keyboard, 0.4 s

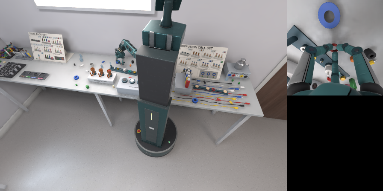R -268 951 1206, 0 100 0, 100 0 8, 14, tips 0 -16 152, 11 7 151, -15 9 152. Base. Camera 986, -3 79 62, 100 3 0

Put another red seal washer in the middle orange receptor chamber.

> r15 s1 x14
